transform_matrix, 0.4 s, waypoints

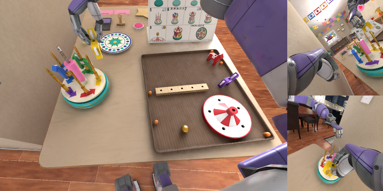R 554 23 977, -25 2 -97, 3 100 1, 15, tips 14 33 124, 21 63 125, 4 63 126, -12 55 121. L 519 362 909, 43 -24 -87, -76 42 -50, 10, tips 15 -34 125, 21 -60 126, 4 -59 125, -12 -60 122. Base. Head -18 59. Camera 174 -21 1205, 48 -16 -86, -31 -95 0
right matrix: -0.967 0.033 -0.252 0.554 0.029 0.999 0.020 0.023 0.252 0.012 -0.968 0.977; gripper: 0.015; thumb: 0.014 0.033 0.124; index: 0.021 0.063 0.125; middle: 0.004 0.063 0.126; ring: -0.012 0.055 0.121
left matrix: -0.489 -0.757 0.434 0.519 -0.872 0.424 -0.244 0.362 0.000 -0.498 -0.867 0.909; gripper: 0.010; thumb: 0.015 -0.034 0.125; index: 0.021 -0.060 0.126; middle: 0.004 -0.059 0.125; ring: -0.012 -0.060 0.122
base: 0.000 0.000 0.000
head: -0.318 1.036

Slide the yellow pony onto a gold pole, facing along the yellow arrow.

right matrix: -0.967 -0.060 -0.249 0.553 -0.062 0.998 0.000 0.067 0.249 0.015 -0.968 0.958; gripper: 0.000; thumb: 0.017 0.052 0.117; index: 0.020 0.052 0.122; middle: 0.004 0.053 0.122; ring: -0.012 0.055 0.120
left matrix: -0.490 -0.756 0.434 0.518 -0.872 0.425 -0.244 0.362 0.000 -0.498 -0.867 0.909; thumb: 0.015 -0.034 0.124; middle: 0.004 -0.060 0.125; ring: -0.012 -0.061 0.122
